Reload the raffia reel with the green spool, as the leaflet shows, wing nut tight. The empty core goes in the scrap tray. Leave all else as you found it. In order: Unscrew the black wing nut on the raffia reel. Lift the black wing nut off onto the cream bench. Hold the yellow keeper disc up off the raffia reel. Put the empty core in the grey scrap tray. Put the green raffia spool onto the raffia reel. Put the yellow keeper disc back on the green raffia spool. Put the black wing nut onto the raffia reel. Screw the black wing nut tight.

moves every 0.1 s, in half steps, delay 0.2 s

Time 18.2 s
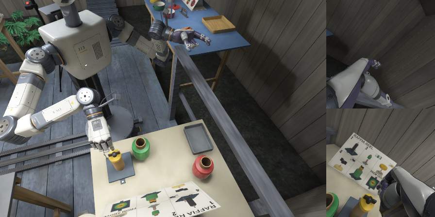C553 R452661327519594472529467410000t521544580i518548625m506544574r490540566l478538559e358647339 L544609432555513418417500444096t515512623i524395624m506394625r490460566l479461560e504676496

R506550495
R502536499
R504520507
R507508515500502500500
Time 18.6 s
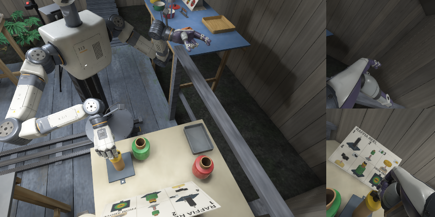C553 R454674325519594472529467410000t521544580i518548625m506544574r490540566l478538559e357652340 L544609432555513418417500444096t515512623i524395624m506394625r490460566l479461560e504676496

R508500522
R503498523
R498498523
R494500521i500498499
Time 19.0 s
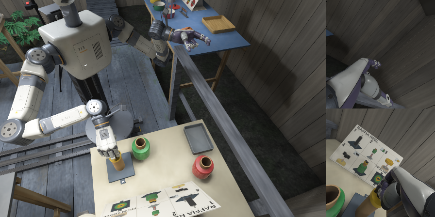C553 R455676328519594471528467410000t521544580i518549625m506544574r490540566l478538559e360653340 L544609432555513418417500444096t515512623i524395624m506394625r490460566l479461560e504676496

R494500515i500496499
R496500508
Ri500495498
Ri500495498
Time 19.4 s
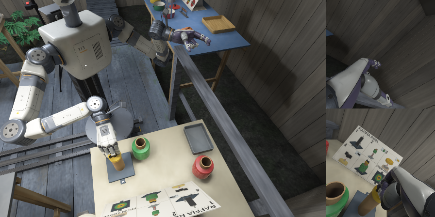C553 R454676331519594471528467410000t521544580i517552626m506544574r490540566l478538559e360653340 L544609432555513418417500444096t515512623i524395624m506394625r490460566l479461560e504676496

Ri501495498
Ri501495499
R494500505 L497504497503502500500t500489501i500513501m500512500
R483500514500498500500i501494498 L497510487506506501500
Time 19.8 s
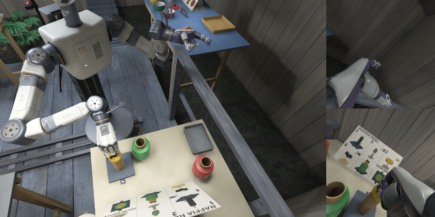C553 R454676331519594472528467410000t521544580i517550625m506544574r490540566l478538559e360653340 L544609432555513418417500444096t515512623i524395624m506394625r490460566l479461560e504676496

R470500514i500495498 L493520472510512502500t500493501i500506500m500512500
R460498505i500494498 L490530456515518503500t500495500i500502500
R459498488i500497499 L485540445521522503500t500495501i500502500m500502500l500500499
R466498471 L485546437524526504500t500487501i499507501m500504500r500499498l500499498
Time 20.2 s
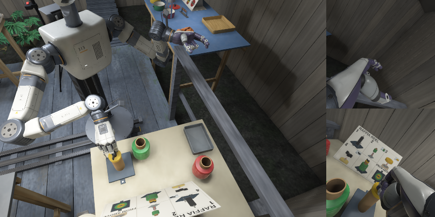C553 R451676333519594472529467410000t521544580i517547624m506544574r490540566l478538559e357653340 L544611429552516416415501448081t515502624i524407625m506405625r490460566l479461560e503676496

R483500460e467484498 L482548434525528505500t500496500i500502500m500502500r500499500l501500500e502500499
R501500455e487486497 L480552431527528504500t500491500i500504500m500506499r500499498l501500498e503498497
R522500461 L476552434525530502500t500506499i500497499m500498500r500500501l500500501e502498496
R537500472 L475552435524530504500e498502494
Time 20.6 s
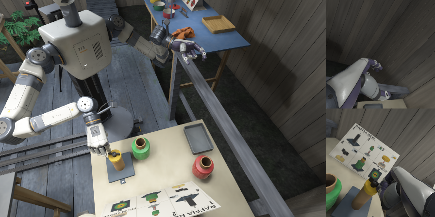C553 R445676329519594472529467410000t521544580i518543623m506544574r490540566l478538559e349651340 L540620417537531412407506463068t515493625i523410626m506410625r490460565l478461559e503677495

R543500493i499503501 L471552436521532503500i500497500e496502493
R543500514i499503501 L469554437521532503500t500503500
R534500532i499503501 L466556440520534502500
R518498544i499503501 L463552442520534502500
